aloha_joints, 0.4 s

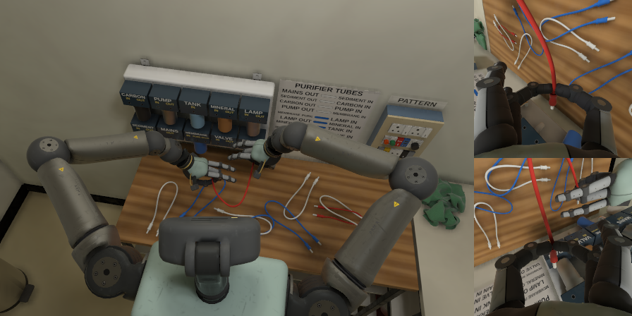R joints 123 33 -109 114 -55 14 95, 533 -32 333, 23 36 -91, 11 91 39, 0, tips 0 -11 129, 23 77 145, 0 7 131, -23 77 146. L joints 111 49 -125 115 -33 15 81, 509 100 201, 7 -58 -81, -20 79 -58, 1, tips 0 11 128, 23 -79 145, 0 -7 130, -23 -79 145. Torso joints 775. Base. Camera -131 -68 1329, 56 8 -83, 16 -99 2
[1.935, 0.861, -2.180, 2.003, -0.571, 0.270, 1.415, 0.00, 0.000, 0.011, 0.128, 0.023, -0.079, 0.145, 0.000, -0.007, 0.130, -0.023, -0.079, 0.145, 2.142, 0.576, -1.904, 1.982, -0.953, 0.239, 1.666, 0.00, 0.000, -0.011, 0.129, 0.023, 0.077, 0.145, 0.000, 0.007, 0.131, -0.023, 0.077, 0.146, 0.775, 0.000, 0.000, 0.000]

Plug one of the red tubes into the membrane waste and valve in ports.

[1.969, 0.854, -2.167, 1.934, -0.707, 0.200, 1.203, 0.00, 0.000, -0.008, 0.114, 0.023, -0.079, 0.145, 0.000, 0.023, 0.104, -0.023, -0.080, 0.145, 2.092, 0.502, -1.905, 1.928, -0.866, 0.225, 1.560, 0.00, 0.000, 0.000, 0.123, 0.023, 0.077, 0.145, 0.000, -0.010, 0.119, -0.023, 0.077, 0.146, 0.776, 0.000, 0.000, 0.000]
